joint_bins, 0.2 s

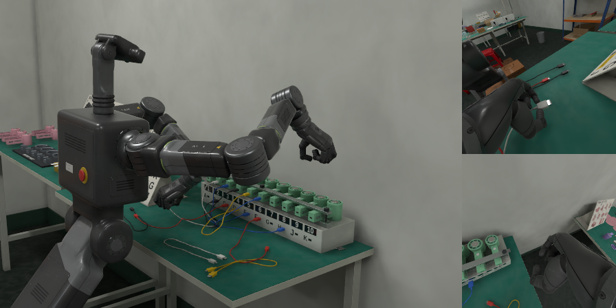R joints 114 76 -89 106 -107 90 -98, 472 -427 323, 14 26 -96, 65 -76 -11, 11, tips 18 28 107, 18 65 108, 7 44 74, -10 40 66, -21 40 60. L joints 95 17 -123 97 -70 96 63, 334 174 44, 13 38 -92, 94 -34 -1, 4, tips 18 -33 106, 18 -60 108, 7 -45 65, -10 -42 59, -21 -41 53. Torso joints 296. Base. Camera -779 -1593 776, 60 76 -25, 78 -62 1

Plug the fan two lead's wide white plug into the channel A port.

128 128 128 128 128 128 128 30 128 128 128 128 128 128 128 128 128 128 128 128 128 128 128 131 127 120 134 104 131 98 0 128 126 127 128 129 127 128 128 127 127 127 127 128 128 128 128 128 128 128
